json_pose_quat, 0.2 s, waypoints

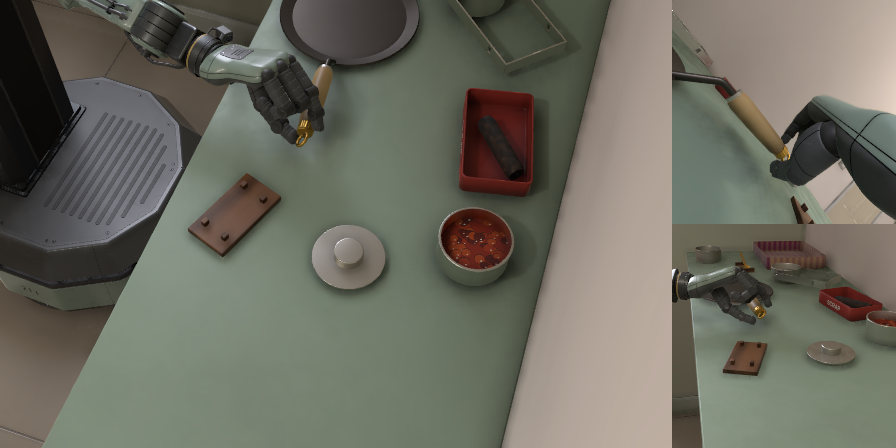R 663 -187 50, 70 -34 -63, 69 8 72, 20, tips 19 29 148, 20 84 150, 8 52 89, -13 48 79. Camera 1009 -949 1122, -19 49 -85, 93 36 0
{"arm": {"position": [0.663, -0.187, 0.050], "rotation": [0.403, 0.659, 0.616, 0.156], "gripper": 0.020, "thumb": [0.019, 0.029, 0.148], "index": [0.020, 0.084, 0.150], "middle": [0.008, 0.052, 0.089], "ring": [-0.013, 0.048, 0.079]}}

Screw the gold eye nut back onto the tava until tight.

{"arm": {"position": [0.663, -0.186, 0.050], "rotation": [0.399, 0.658, 0.620, 0.152], "gripper": 0.013, "thumb": [0.019, 0.034, 0.148], "index": [0.020, 0.079, 0.150], "middle": [0.007, 0.053, 0.089], "ring": [-0.013, 0.049, 0.079]}}
